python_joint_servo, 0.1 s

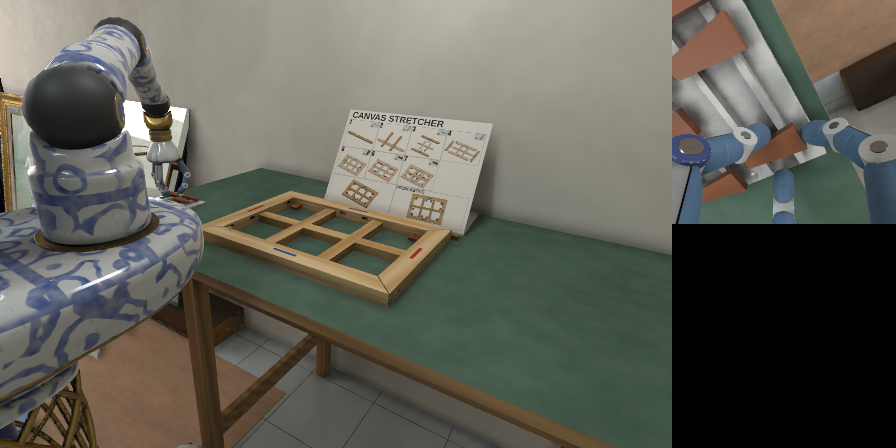R joints -48 69 -3 53 1 59 15, 484 442 26, 0 -3 -100, 85 52 -2, 35, tips 0 -21 146, 21 13 147, -28 16 146. Torso joints 590. Base. Camera -218 -581 404, 79 49 -38, 54 -84 3
arm.servo_j([-0.837, 1.202, -0.046, 0.929, 0.023, 1.037, 0.260])
arm.gripper.move(0.035)
arm.move_thumb(0.000, -0.021, 0.146)
arm.move_index(0.021, 0.013, 0.147)
arm.move_middle(-0.028, 0.016, 0.146)
torso.move(0.590)
base.move(0.000, 0.000, 0.000)

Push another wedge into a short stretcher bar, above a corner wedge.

arm.servo_j([-0.837, 1.201, -0.046, 0.932, 0.023, 1.035, 0.260])
arm.gripper.move(0.025)
arm.move_thumb(0.000, -0.018, 0.146)
arm.move_index(0.013, 0.007, 0.147)
arm.move_middle(-0.019, 0.011, 0.146)
